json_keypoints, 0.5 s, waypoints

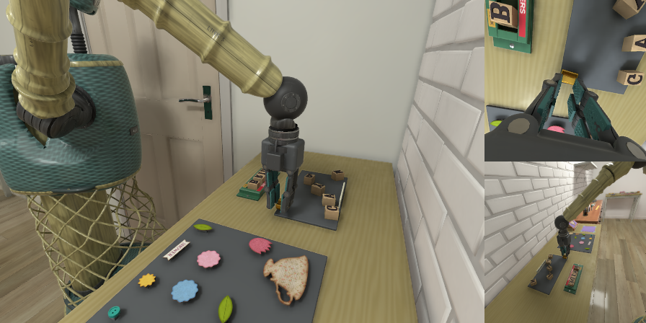R 769 -410 50, 0 0 -100, 90 -43 0, 22. Base. Camera 739 -929 355, -10 92 -38, 99 11 -1
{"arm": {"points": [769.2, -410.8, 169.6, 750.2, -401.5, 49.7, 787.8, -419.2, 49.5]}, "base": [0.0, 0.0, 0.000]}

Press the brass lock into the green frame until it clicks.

{"arm": {"points": [736.2, -379.1, 196.8, 726.9, -374.6, 76.8, 745.3, -382.4, 76.7]}, "base": [-0.1, 0.0, 0.000]}
